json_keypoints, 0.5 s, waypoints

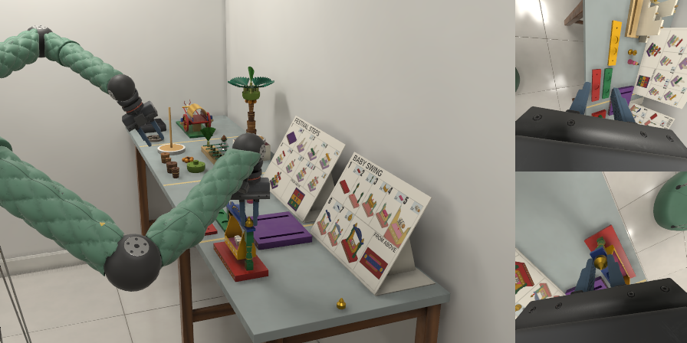R 800 -297 169, 0 0 -100, -94 33 0, 22. L 677 241 273, 47 -3 -88, 86 -21 47, 38. Base. Camera 209 -1742 867, 37 87 -33, 92 -39 0
{"right": {"points": [800.6, -297.1, 289.0, 820.3, -303.9, 169.0, 780.2, -289.8, 169.1]}, "left": {"points": [620.7, 245.2, 379.1, 702.1, 235.2, 286.9, 652.2, 247.2, 259.8]}, "base": [0.0, 0.0, 0.000]}

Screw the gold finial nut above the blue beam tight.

{"right": {"points": [800.7, -296.9, 288.2, 826.3, -308.5, 168.1, 774.0, -284.8, 168.4]}, "left": {"points": [621.1, 245.2, 378.8, 702.6, 235.2, 286.6, 652.7, 247.2, 259.5]}, "base": [0.1, 0.0, -0.001]}
